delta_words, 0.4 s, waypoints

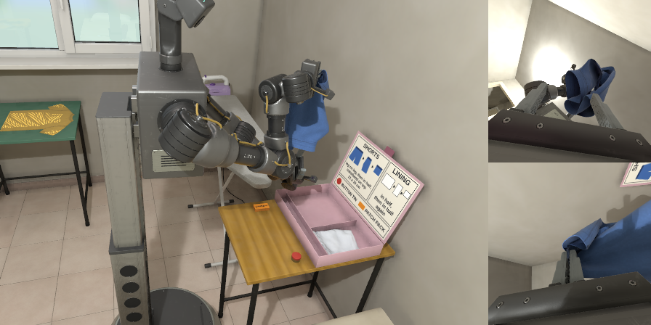R 276 348 1156, 46 3 89, -2 100 -3, 4. L 295 705 1183, 2 -84 -54, 0 -54 84, 83. Base. Camera 1049, 5 53 85, 100 -9 0

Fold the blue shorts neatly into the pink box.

R left 1 up 7 tipaway 0 close 1 L up 10 near 3 tipnear 6 ccw 4 tipright 1 open 8 B500500500
